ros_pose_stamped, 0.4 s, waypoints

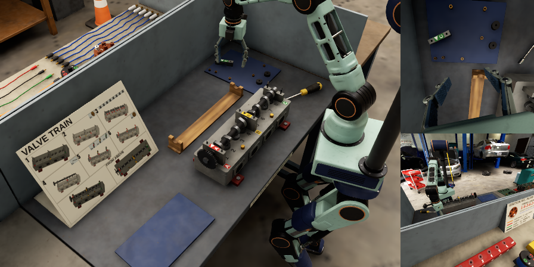R 518 -251 135, -2 1 -100, -100 -1 2, 96. Base. Camera 159 1109 1140, 24 -65 -72, -94 -34 0
pose: {position: {x: 0.5175, y: -0.2513, z: 0.1352}, orientation: {x: 0.711, y: -0.703, z: -0.012, w: 0.001}}
gripper: {position: 0.0956}
base: {forward: 0.0000, left: 0.0000, turn_left: 0.000}

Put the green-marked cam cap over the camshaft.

pose: {position: {x: 0.5825, y: -0.3785, z: 0.0828}, orientation: {x: 0.756, y: -0.655, z: -0.005, w: -0.003}}
base: {forward: -0.0001, left: 0.0002, turn_left: 0.000}
